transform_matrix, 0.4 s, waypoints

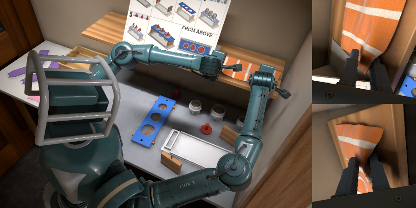R 719 -159 391, 76 31 -57, -51 -26 -82, 19. L 639 -2 391, 74 34 -57, -51 -25 -82, 18. Base. Camera -51 -475 1012, 42 53 -73, 80 -59 3
right matrix: 0.406 -0.507 0.760 0.719 -0.913 -0.262 0.313 -0.159 0.041 -0.821 -0.569 0.391; gripper: 0.019
left matrix: 0.426 -0.514 0.744 0.639 -0.904 -0.253 0.343 -0.002 0.012 -0.820 -0.573 0.391; gripper: 0.018
base: 0.000 0.000 0.000

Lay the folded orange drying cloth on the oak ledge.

right matrix: 0.407 -0.515 0.754 0.702 -0.913 -0.266 0.310 -0.165 0.041 -0.815 -0.578 0.401; gripper: 0.020
left matrix: 0.426 -0.519 0.741 0.622 -0.904 -0.253 0.344 -0.008 0.009 -0.817 -0.577 0.401; gripper: 0.020
